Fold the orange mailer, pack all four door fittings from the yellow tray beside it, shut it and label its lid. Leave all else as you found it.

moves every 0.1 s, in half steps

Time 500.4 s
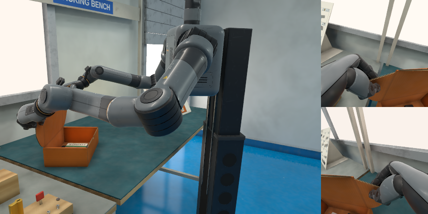C514 R387568545499571429400499501000t516539623i524552625m506554624r487540563e498551604 L393569464489571570599501515000t517462623i524448624m506447624r487460564e501534389

Rr500500497 Lr500500497
Rr500500497 Lr500500497
Lm500508496r500500497
R502500500500502500500r500501497 L500500500500498500500
R508502497500516500500 L506500502500486500500r500499497
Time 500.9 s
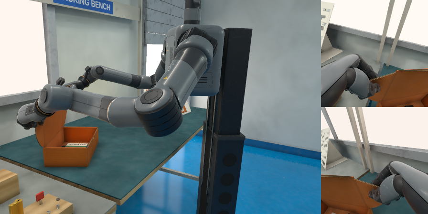C514 R387568546497571429400499503000t516539624i524553625m506554624r487541558e498551604 L393569464487571569599501517000t516462623i524449624m506447624r487460559e501534389

R516502497500530500500 L514500505500472500500
R522500494500536500500r500501499 L518500505500464500500
R522500492500536500500 L519500507502462500500i499509496r500499499
R517500491500536500500 L515500509502462500500
R517500491498536500500 L515500509500462500500e517550545
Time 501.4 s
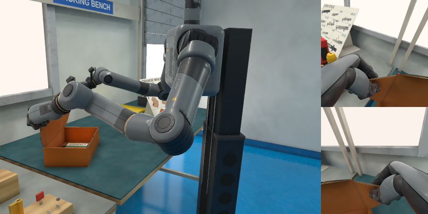C514 R391568545474571435407499536000t515540623i524552625m506556625r487542557e509560596 L396569465465571562587501549000t515462623i524449624m506445625r487458557e509550398

R519500489498538500500t504518493m500490495r500501499 L517500511500462500500e513544545
R519500487500538500500 L517500513502462500500t505483494i499508497m500510495r500499500e508542550
R517498483500536502500 L517498517502462500500
R517498481498536502500 L516498521502464500500
R516498479498536500500 L514500523500464500500
